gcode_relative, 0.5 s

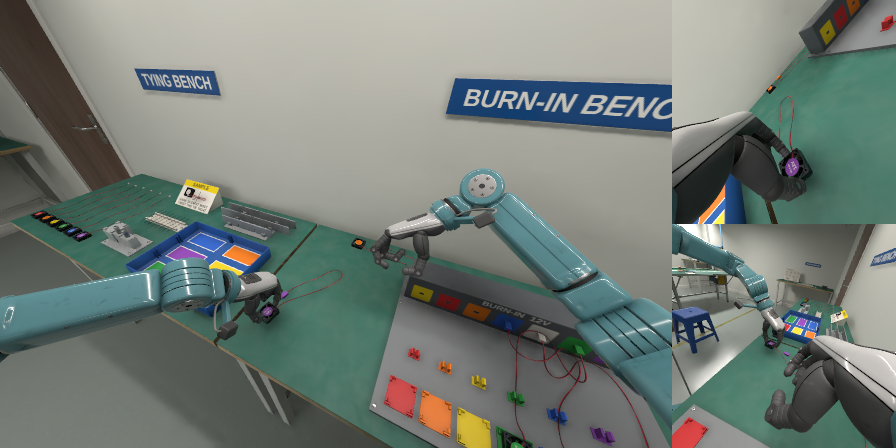R 481 -117 165, -46 23 -86, 41 91 3, 14, tips 17 26 106, 17 67 108, 6 44 74. L 485 161 36, 3 -2 -100, -81 58 -3, 25, tips 15 -15 125, 16 -65 125, 7 -44 67. Base. Head 0 37. Camera 175 0 518, 80 0 -60, 0 -100 0

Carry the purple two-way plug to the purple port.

T1 G91 G1 X0.0 Y-0.3 Z-0.8 A3.0 B7.6 C-4.0 S14.1
T2 G91 G1 X0.5 Y0.1 Z104.8 A-1.6 B-1.7 C-2.5 S9.8
T2 M100 (middle) 0.1 -0.1 -3.9
